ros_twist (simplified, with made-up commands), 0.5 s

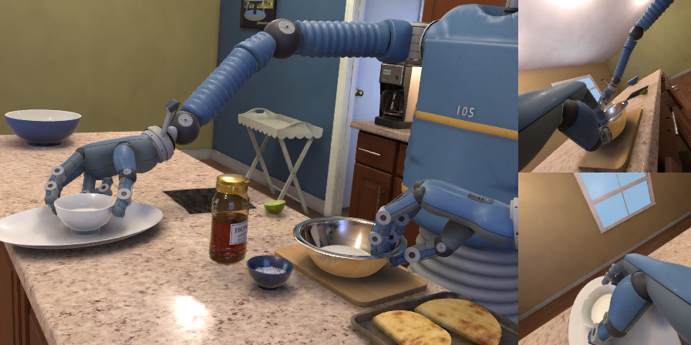R 1066 -198 978, 52 64 -56, 78 -63 0, 113, tips 26 -1 198, 42 141 199, 11 135 199, -19 69 90. L 627 258 983, 33 -55 -77, -40 66 -64, 0, tips 27 -58 197, 36 -82 200, 8 -82 198, -22 -94 193. Camera 1380 940 1352, -53 -81 -24, -84 53 7

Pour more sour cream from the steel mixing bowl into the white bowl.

right_twist: {linear: {x: 0.000, y: 0.000, z: 0.000}, angular: {x: 0.00, y: 0.00, z: 0.00}}
right_gripper: {position: 0.098}
right_thumb: {thumb_x: 0.003, thumb_y: 0.002, thumb_z: 0.000}
right_index: {index_x: 0.000, index_y: 0.000, index_z: 0.000}
right_middle: {middle_x: 0.000, middle_y: 0.000, middle_z: 0.000}
right_ring: {ring_x: 0.000, ring_y: 0.000, ring_z: 0.000}
left_twist: {linear: {x: -0.001, y: 0.001, z: 0.101}, angular: {x: -0.13, y: -0.06, z: 0.01}}
left_gripper: {position: 0.000}
left_thumb: {thumb_x: 0.000, thumb_y: 0.000, thumb_z: 0.000}
left_index: {index_x: 0.000, index_y: 0.000, index_z: 0.000}
left_middle: {middle_x: 0.000, middle_y: 0.000, middle_z: 0.000}
left_ring: {ring_x: 0.000, ring_y: 0.000, ring_z: 0.000}
